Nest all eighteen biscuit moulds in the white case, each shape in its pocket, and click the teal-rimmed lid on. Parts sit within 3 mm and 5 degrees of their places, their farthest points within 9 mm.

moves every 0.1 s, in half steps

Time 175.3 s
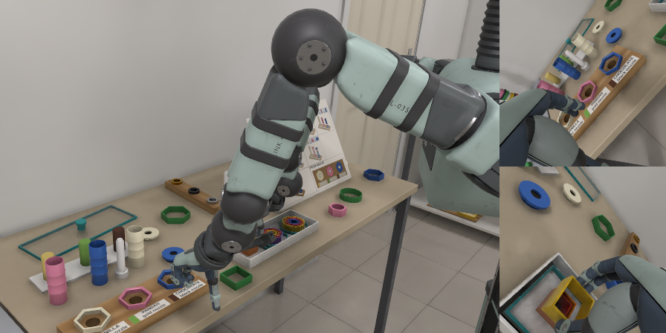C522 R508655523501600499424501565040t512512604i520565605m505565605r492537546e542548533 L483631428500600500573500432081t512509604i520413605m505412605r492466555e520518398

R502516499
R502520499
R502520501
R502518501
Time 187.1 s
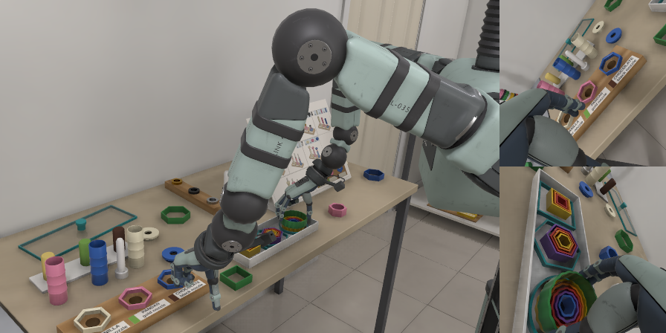C522 R541658557501600500401501488069t513500605i520581606m505582605r492536547e566543564 L483631429500600500573500432081t512509604i520413605m505412605r492466555e520518398

R502518499
R502512499
R501506498
hold
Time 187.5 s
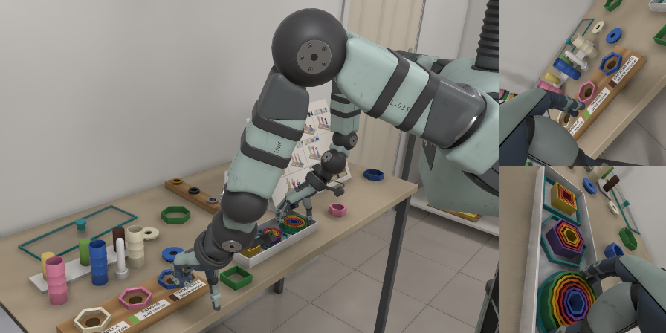C522 R542661557501600500401501488069t513500605i520581606m505582605r492536547e566547564 L483631429500600500573500432081t512509604i520413605m505412605r492466555e520518398

hold
R502498499
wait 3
Rt500506500i499497500m500496500
R501500498500498500500t500501500i500499500m500499500
Rt500499500i500501500m500501500
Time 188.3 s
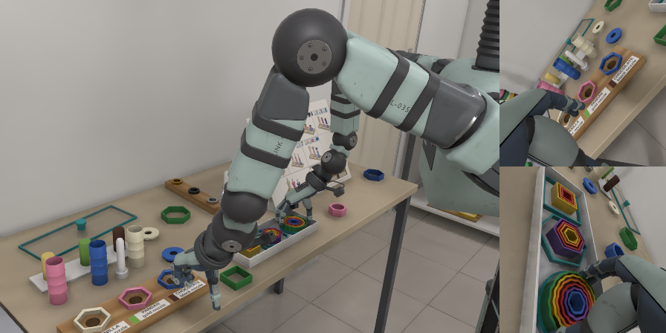C522 R542661557501600500401501487070t513499605i520582605m505582605r492536547e566547564 L483631429500600500573500432081t512509604i520413605m505412605r492466555e520518398

hold
Rt500500501i500501500m500501500
Rt500499500i500501500m500502500
R501498498t500495499i500505499m500505500
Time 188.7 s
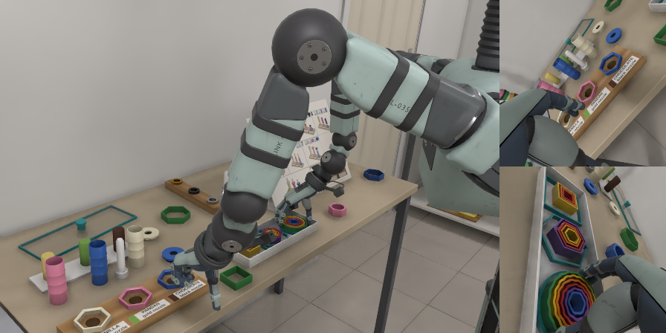C522 R541662557501600500401501487074t513498605i520583605m505584605r492536547e566547564 L483631429500600500573500432081t512509604i520413605m505412605r492466555e520518398

R498498499t500494499m500504500r500499504
Rr500498506
Ri500501500r500498507
R501490498
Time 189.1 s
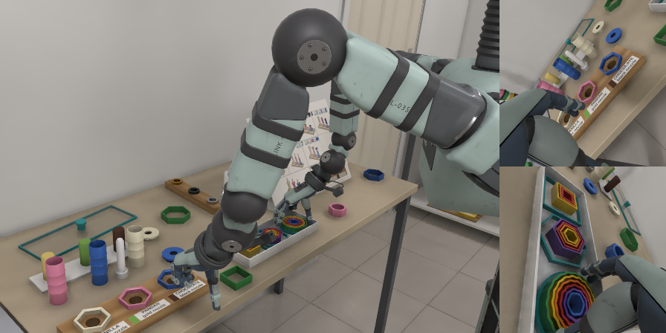C522 R541662557501600500401501487081t513492604i520588605m505588605r492534551e566547564 L483631429500600500573500432081t512509604i520413605m505412605r492466555e520518398

R501478498500502500500r500500503
R502464499
R502458499
R502470499r500500501
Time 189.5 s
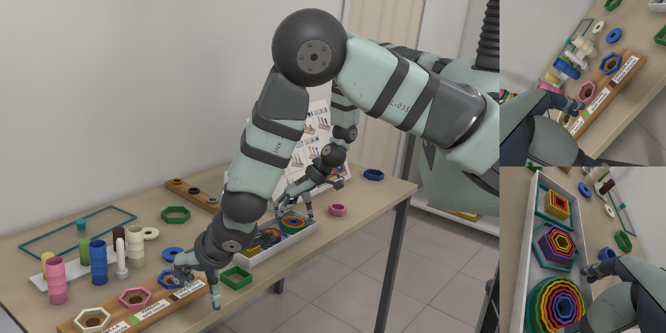C522 R541655557501600499401501488081t513492604i520588605m505588605r492534555e566541564 L483631429500600500573500432081t512509604i520413605m505412605r492466555e520518398

R502488499
hold
hold
hold
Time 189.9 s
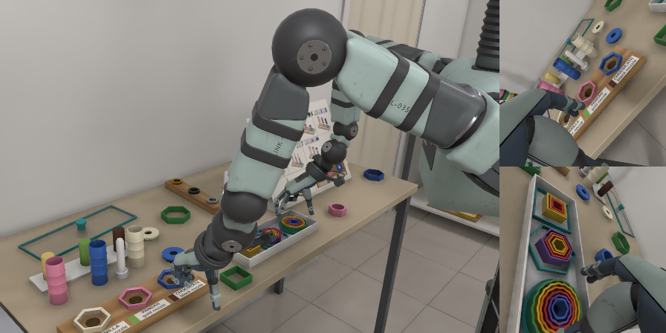C522 R541654557501600499401501488081t513492604i520588605m505588605r492534556e567539564 L483631429500600500573500432081t512509604i520413605m505412605r492466555e520518398

R488498476502496501500t500503500i500498500m500498500
R474498451501492502500t500507500i500495500m500495500
R460498427499486502500i500495500m500494500
R453498415500480500500t500505500i500494500m500494500
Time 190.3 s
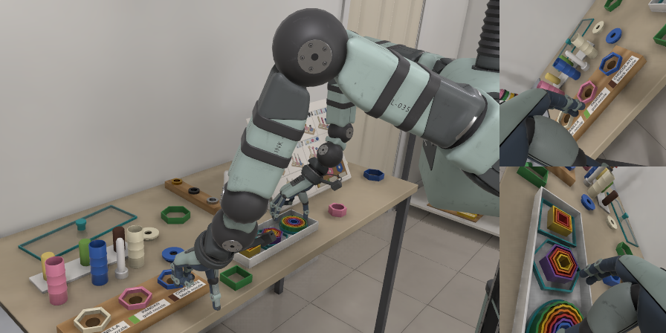C522 R536654548500600500402500482073t513498604i520583605m505584605r492534556e562539560 L483631429500600500573500432081t512509604i520413605m505412605r492466555e520518398

R448498407500474500500i500498500m500498500
R449498405500470500500t500508501i500495501m500496500r500500499
R449498405500468500500t499500500i500499500m500498500r499500500
R448496407500468500500i500499500r499500500
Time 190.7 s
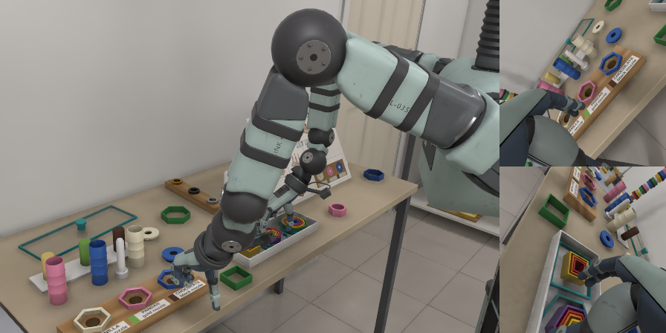C522 R524654529501600500407501462064t513503605i520578606m505579605r492534555e551539548 L483631429500600500573500432081t512509604i520413605m505412605r492466555e520518398

R447496407499468502500t500497500r500500501
R447498407499468502500r501500500
R448498407499470502500
R448498407500472500500
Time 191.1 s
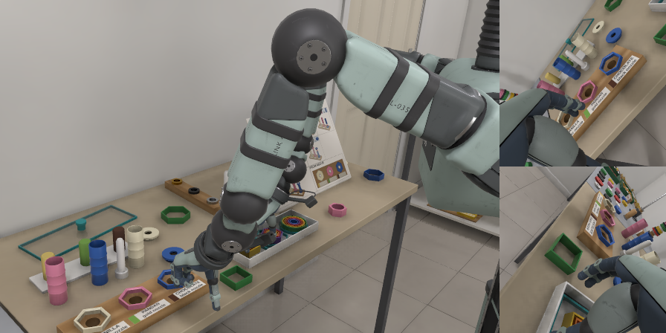C522 R513654509500600500419500442067t513500605i520579605m505579605r492534556e544539535 L483631429500600500573500432081t512509604i520413605m505412605r492466555e520518398

R453498413500476500500
R457498422500482500500
R466496441499488502500
R477496461499492502500
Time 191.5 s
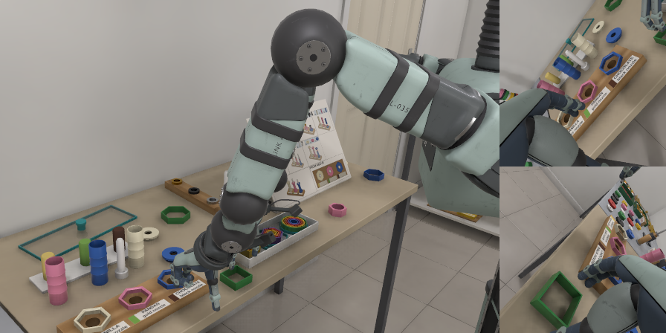C522 R503654493500600500428500431067t513500605i520579605m505579605r492534555e540540523 L483631428500600500573500432081t512509604i520413605m505412605r492466555e520518398

R491498481
hold
hold
hold
hold
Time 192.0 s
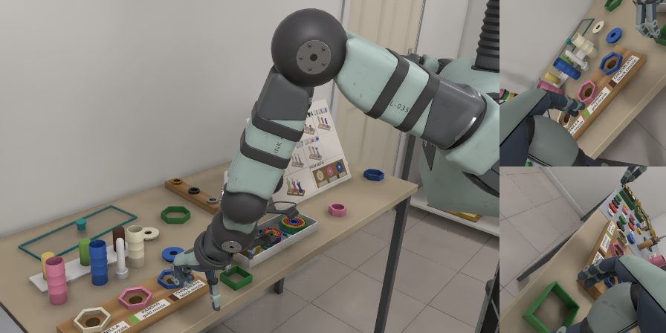C522 R502654491499600500429499430067t513500605i520579605m505579605r492534555e539541522 L483631428500600500573500432081t512509604i520413605m505412605r492466555e520518398

hold
R503500503
hold
hold
hold
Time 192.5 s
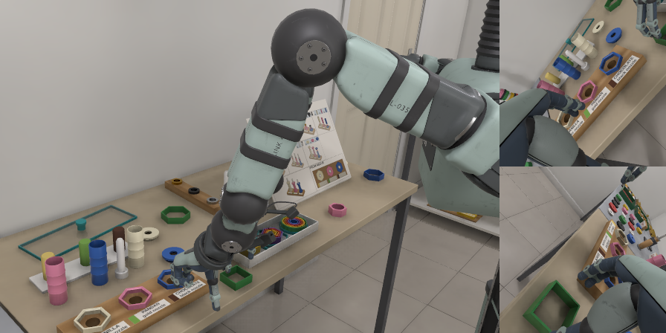C522 R502654491499600500429499430067t513500605i520579605m505579605r492534555e539541522 L483631428500600500573500432081t512509604i520413605m505412605r492466555e520518398

R499516502m500499500
R497530503502498499500
R499536504
R499532502
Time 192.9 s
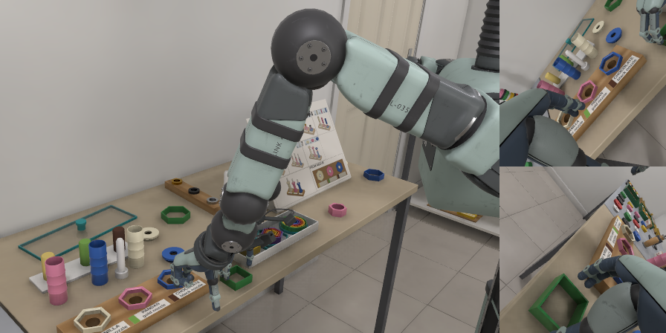C522 R501659492500600501429501429066t513500605i520579605m505578605r492534555e539546521 L483631428500600500573500432081t512509604i520413605m505412605r492466555e520518398

R502524501
R502516501
hold
hold
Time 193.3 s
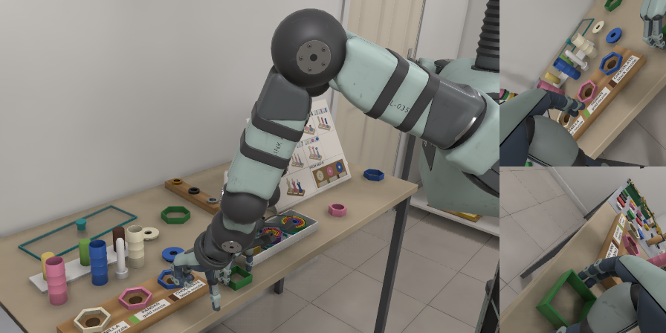C522 R501663492500600501429501429066t513500605i520579605m505578605r492534555e539550521 L483631428500600500573500432081t512509604i520413605m505412605r492466555e520518398

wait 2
Rt500501500i500498500m500498500
Rt500504500i500495500m500495500
Ri500495500m500495500
Rt500504500i500495500m500495500
Rt500504500i500495500m500495500
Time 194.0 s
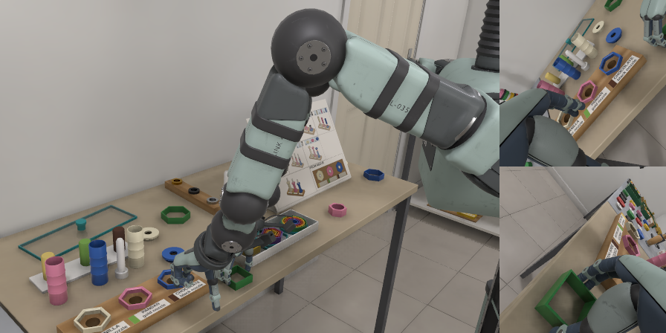C522 R501663492500600501429501429057t513504605i520573605m505573605r492534555e539550521 L483631428500600500573500432081t512509604i520413605m505412605r492466555e520518398

Rt500504500i500495500m500495500
Rt500504500i500495500m500495500
Rt500499500i500499500m500500501
Rt500504500i500499500m500499500
Rt500509500i499497500m500497499r500500498
Rt500513500i499495500m500495499
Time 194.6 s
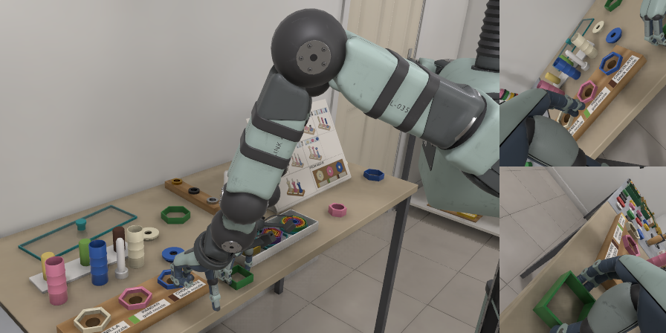C522 R501663492500600501429501429052t513506605i520570605m505570605r492534555e539550521 L483631428500600500573500432081t512509604i520413605m505412605r492466555e520518398

Rm500495499r500500497
Rt501512499i500493499m500494499
Rt501511499r500500498
Rr500500498
R502496501r500500498
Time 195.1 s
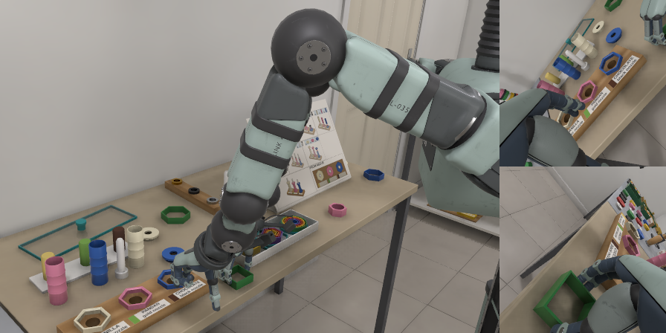C522 R501663492500600501429501429050t513506605i520569605m505569605r492534551e539550521 L483631428500600500573500432081t512509604i520413605m505412605r492466555e520518398

R502484501
R502472501499502502500i499495500r500500498
R504464501499510502500e503470511
R503464503500518500500
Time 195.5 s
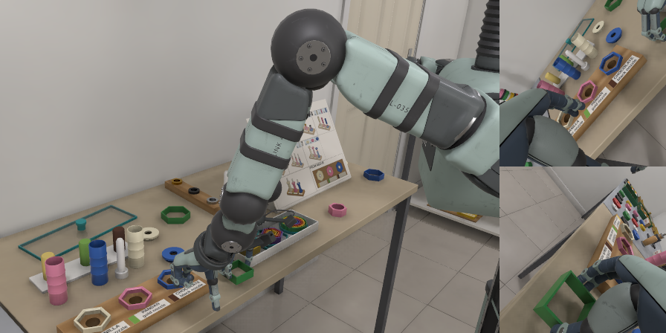C522 R501659492500600501428500430050t513506605i520569605m505569605r492534550e539545522 L483631428500600500573500432081t512509604i520413605m505412605r492466555e520518398

R504462507498528499500i500494500r499501498
R505460512498534499500
R506464516500538500500
R506472522501538498500
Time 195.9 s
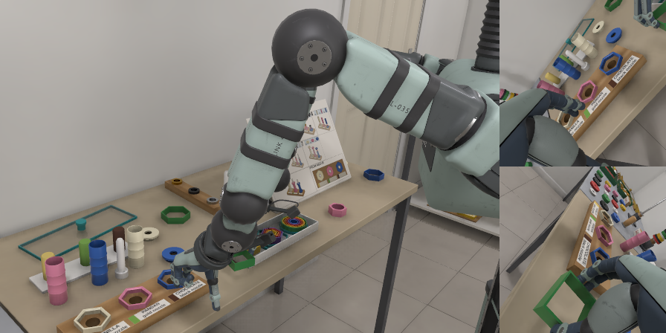C522 R502651493500600500415500447050t513506605i520569605m505569605r491535547e540537524 L483631428500600500573500432081t512509604i520413605m505412605r492466555e520518398

R508480525500538500500r500501499
R509484527500538500500
R509490527500538500500
R509494529500538500500
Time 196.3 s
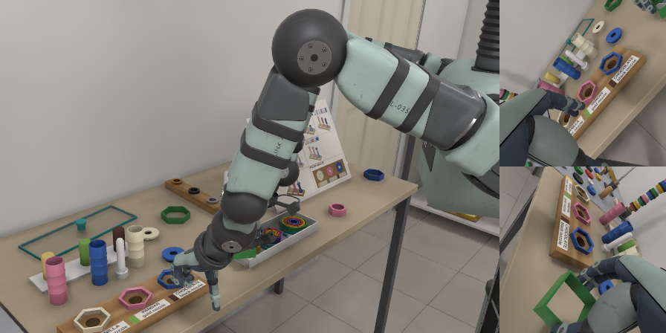C522 R503647499500600500403500476050t513506605i520569605m505569605r491536546e541533526 L483631428500600500573500432081t512509604i520413605m505412605r492466555e520518398

R509498529500540500500
R509500529500540500500
R509504527500538500500
R509506527500538500500
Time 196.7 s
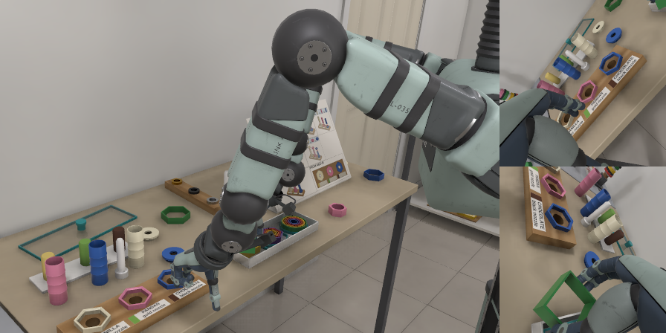C522 R505647505500600500400500504050t513506605i520569605m505569605r491536546e542533526 L483631428500600500573500432081t512509604i520413605m505412605r492466555e520518398

R509506527500538500500
R509508529500538500500
R511510530500538500500
R511510530500540500500
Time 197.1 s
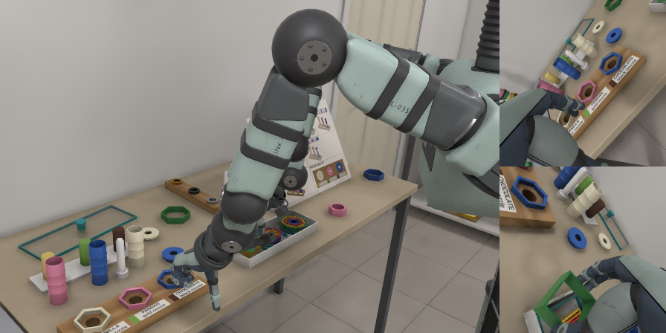C522 R506649511499600500405500531050t513506605i520569605m505569605r491536546e541536526 L483631428500600500573500432081t512509604i520413605m505412605r492466555e520518398

R510510532500540500500
R510512534500538500500
R510514534500536500500
R510514534500532500500
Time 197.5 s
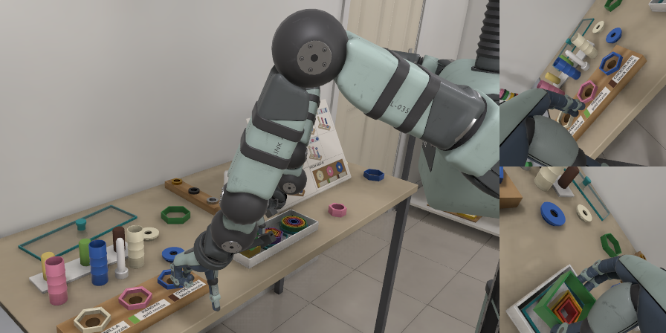C522 R508652518499600500417499556050t513506605i520569605m505569605r491536546e540541527 L483631428500600500573500432081t512509604i520413605m505412605r492466555e520518398

R511514528500526500500
R508510523502518501500
R505506512
R503500505500504500500
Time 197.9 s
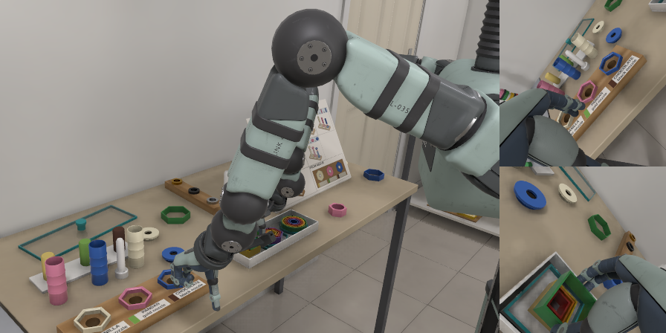C522 R509654523499600500426499567050t513506605i520569605m505569605r491536546e540544527 L483631428500600500573500432081t512509604i520413605m505412605r492466555e520518398

hold
R502498499500500500500
R501500498
R496502499500498500500
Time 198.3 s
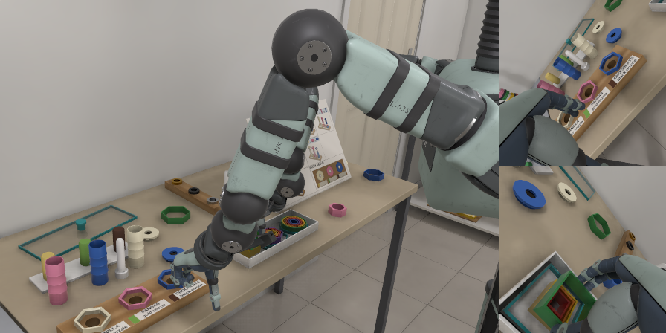C522 R509654523499600500426499567050t513506605i520569605m505569605r491536546e540544527 L483631428500600500573500432081t512509604i520413605m505412605r492466555e520518398

R494502498
R496504499
R500508500
R502516501
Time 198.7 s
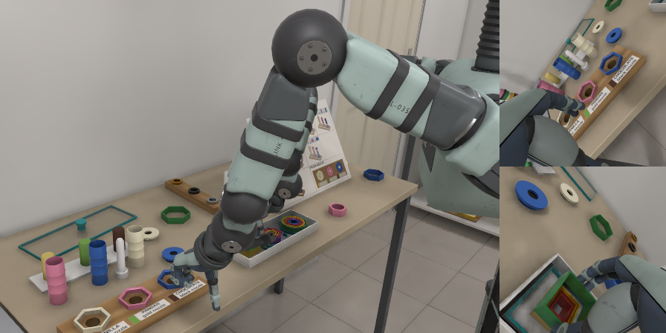C522 R508656523499600500426500567050t513506605i520569605m505569605r491536546e540545527 L483631428500600500573500432081t512509604i520413605m505412605r492466555e520518398

R502522501
R502520501
R502518501
R502512499
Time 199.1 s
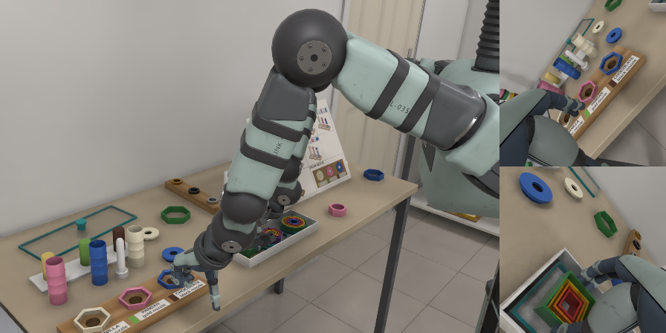C522 R508660523500600500426500567050t513506605i520569605m505569605r491536546e540549526 L483631428500600500573500432081t512509604i520413605m505412605r492466555e520518398

R502506501499500502500
R502502501
hold
hold
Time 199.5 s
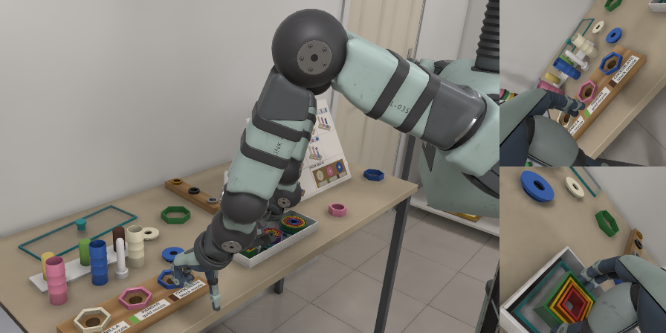C522 R508661523499600500426499567050t513506605i520569605m505569605r491536546e540550526 L483631428500600500573500432081t512509604i520413605m505412605r492466555e520518398

R504502501t500509500i500496500m500496500
Rt500503500i500499500m500499500
Rt500499500i500501500m500501500
R502500499
Rt500499500i500501500m500501500
Rt500499500i500501500m500501500
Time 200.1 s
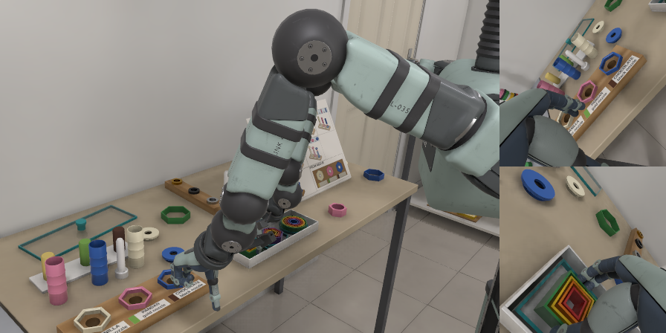C522 R508662523499600500426499567054t513505605i520571605m505571605r491536546e540551526 L483631428500600500573500432081t512509604i520413605m505412605r492466555e520518398

Rt500497500i500503500m500503500
R502496499t500495500i500507500m500507500r500499503
R502488499r500499504
R502478501t500498500m500506500r500500505e501486511
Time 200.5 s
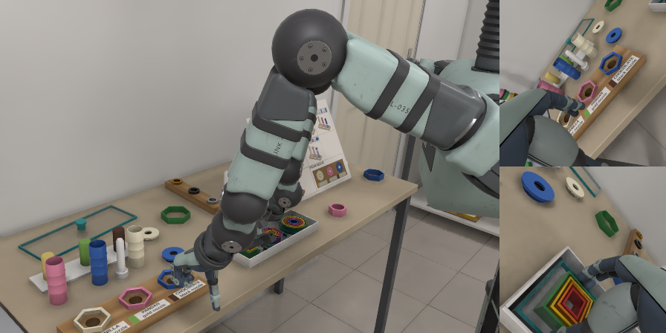C522 R508661522499600500426499567063t513501605i520577605m505576605r491535549e540550526 L483631428500600500573500432081t512509604i520413605m505412605r492466555e520518398

R504466501r500499505
R503458505m500501500r500499504
R502454521500508500500r500499503
R502456538501518498500r500500502
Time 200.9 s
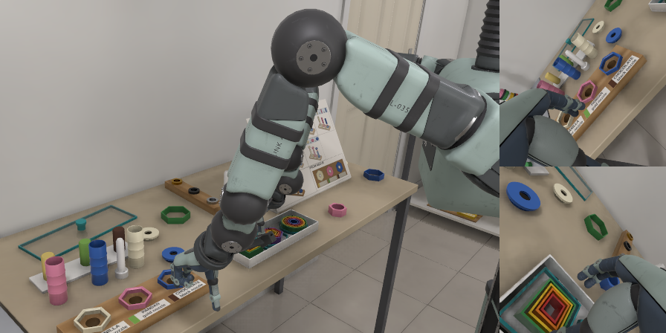C522 R508653524499600500427499568066t513500605i520578605m505578605r491534554e541543529 L483631428500600500573500432081t512509604i520413605m505412605r492466555e520518398

R502456546501526498500
R503458549500532500500
R504458547500534500500
R504460545500534500500
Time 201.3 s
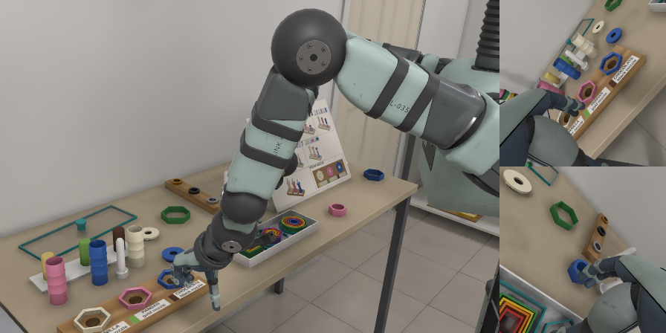C522 R509643535499600500446500584066t513500605i520578605m505578605r491534555e543537533 L483631428500600500573500432081t512509604i520413605m505412605r492466555e520518398

R504460545500534500500
R504460545501534498500
R503458544499532498500
R503460542498528499500
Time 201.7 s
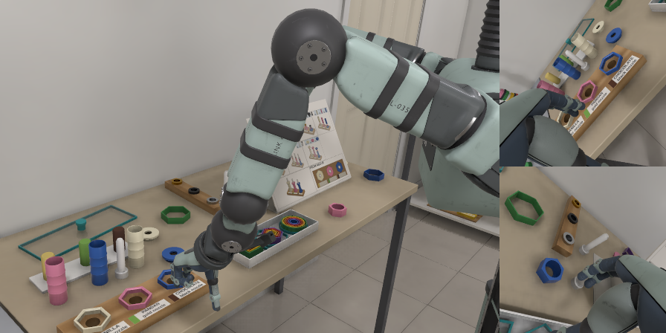C522 R509635545500600500467501595066t513500605i520578605m505578605r491534555e546532537 L483631428500600500573500432081t512509604i520413605m505412605r492466555e520518398

R504464538500520500500
R506472531500514500500
R504484518
R502494507
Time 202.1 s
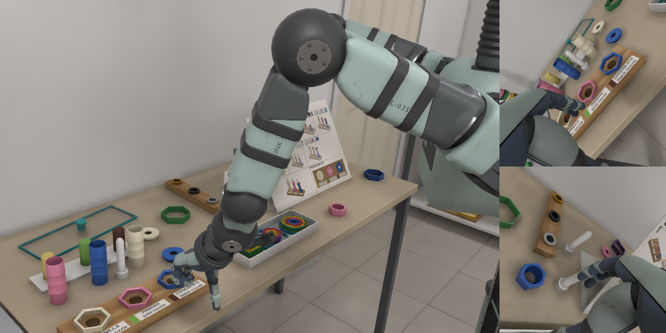C522 R509630550500600499476501597066t513500605i520578605m505578605r491534555e549528540 L483631429500600500573500432081t512509604i520413605m505412605r492466555e520518398

hold
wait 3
R502498499
R501498496
hold
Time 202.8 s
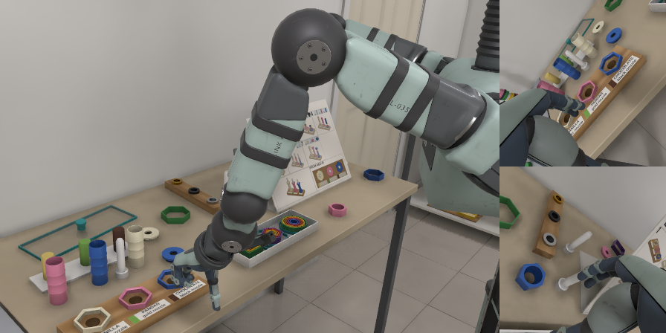C522 R509630550500600499475501597066t513500605i520578605m505578605r491534555e549528540 L483631429500600500573500432081t512509604i520413605m505412605r492466555e520518398

hold
hold
B502498500
B506492500
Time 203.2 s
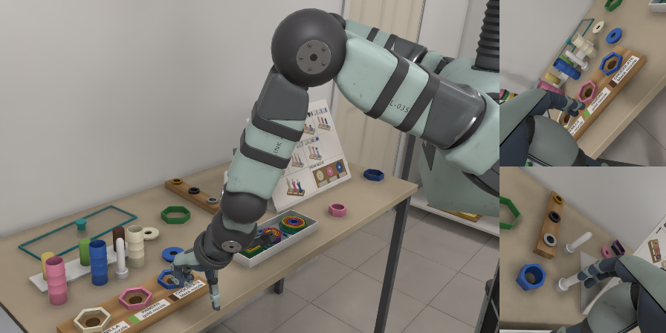C522 R509630550500600500475500597066t513500605i520578605m505578605r491534555e548528540 L483631429500600500573500432081t512509604i520413605m505412605r492466555e520518398

B514484500
B521475500
R499504510500502500500 B528467500
B534460500
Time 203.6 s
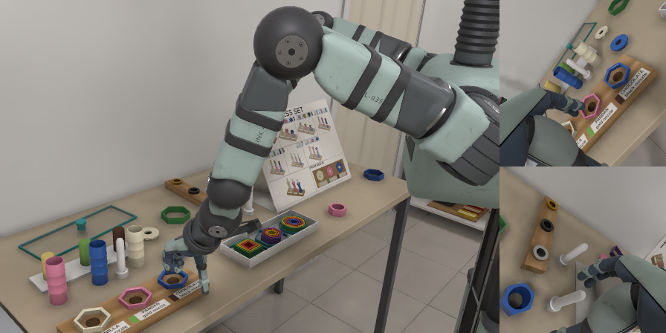C522 R502630563500600500476500597066t513500605i520578605m505578605r491534555e543529551 L476631442500600501573500432081t512509604i520413605m505412605r492466555e514518410

R501502504500500500500 B539455501
B541451501
R502498499 B543449500
B544448500
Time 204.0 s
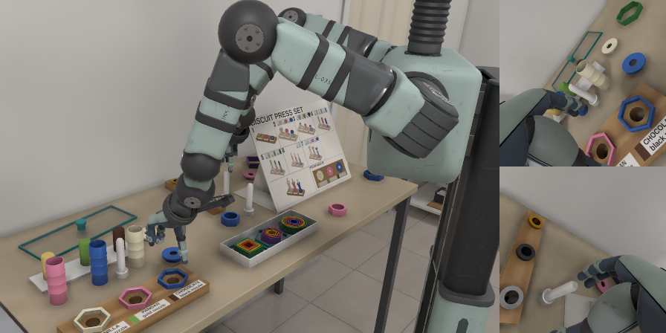C522 R489630587500600500476500597066t513500605i520578605m505578605r491534555e530529574 L463631466500600500573500432081t512509604i520413605m505412605r492466555e502518433

B544449500
B542450500
B539454500
B534459501
